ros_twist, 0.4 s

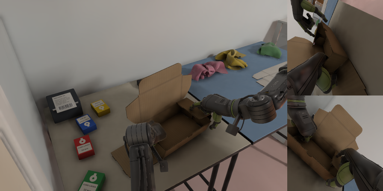R 471 4 72, 40 -3 -91, 89 23 39, 54, tips 15 2 125, 15 99 124, 6 43 74, -10 40 66, -22 39 59. L 529 199 1, 48 8 -87, -14 99 1, 0, tips 10 -33 108, 20 -46 105, 7 -46 62, -10 -43 53, -22 -42 50. Base. Camera 70 495 616, 69 -42 -59, -54 -84 -3

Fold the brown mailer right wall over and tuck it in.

right_twist: {linear: {x: 0.013, y: 0.004, z: -0.007}, angular: {x: 0.05, y: -0.28, z: -0.06}}
right_gripper: {position: 0.043}
right_thumb: {thumb_x: -0.002, thumb_y: 0.012, thumb_z: 0.000}
right_index: {index_x: -0.001, index_y: -0.010, index_z: 0.001}
right_middle: {middle_x: 0.000, middle_y: 0.000, middle_z: 0.000}
right_ring: {ring_x: 0.000, ring_y: 0.000, ring_z: 0.000}
right_little: {little_x: 0.000, little_y: 0.000, little_z: 0.000}
left_twist: {linear: {x: 0.000, y: 0.000, z: 0.000}, angular: {x: 0.00, y: 0.00, z: 0.00}}
left_gripper: {position: 0.000}
left_thumb: {thumb_x: 0.000, thumb_y: 0.000, thumb_z: 0.000}
left_index: {index_x: 0.000, index_y: 0.000, index_z: 0.000}
left_middle: {middle_x: 0.000, middle_y: 0.000, middle_z: 0.000}
left_ring: {ring_x: 0.000, ring_y: 0.000, ring_z: 0.000}
left_little: {little_x: 0.000, little_y: 0.000, little_z: 0.000}
cmd_vel: {linear: {x: 0.000, y: 0.000}, angular: {z: 0.000}}
